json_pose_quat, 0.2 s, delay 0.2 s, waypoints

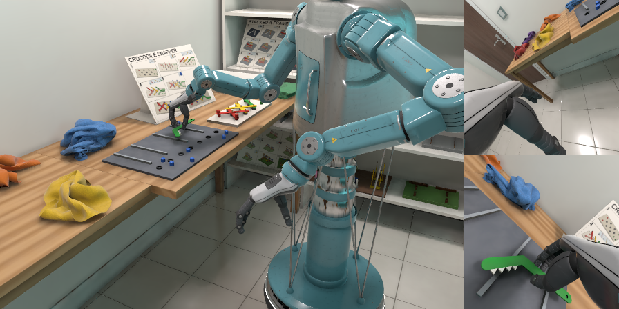R 532 -271 46, 0 -1 -100, 81 -59 1, 14, tips 15 31 124, 24 60 125, 6 61 125. L 348 400 27, 0 0 -100, -100 0 0, 96, tips 15 12 123, 21 -106 124, 4 -106 125. Base. Camera 540 1181 569, -13 -90 -41, -99 14 0
{"right": {"position": [0.532, -0.271, 0.046], "rotation": [0.007, 0.891, 0.453, -0.001], "gripper": 0.014, "thumb": [0.015, 0.031, 0.124], "index": [0.024, 0.060, 0.125], "middle": [0.006, 0.061, 0.125]}, "left": {"position": [0.348, 0.400, 0.027], "rotation": [0.000, 0.707, -0.707, 0.000], "gripper": 0.096, "thumb": [0.015, 0.012, 0.123], "index": [0.021, -0.106, 0.124], "middle": [0.004, -0.106, 0.125]}, "base": [0.000, 0.000, 0.000]}

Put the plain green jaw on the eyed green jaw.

{"right": {"position": [0.511, -0.286, 0.070], "rotation": [0.008, 0.872, 0.490, 0.000], "gripper": 0.000, "thumb": [0.016, 0.040, 0.122], "index": [0.023, 0.055, 0.124], "middle": [0.006, 0.058, 0.124]}, "left": {"position": [0.349, 0.399, 0.028]}}
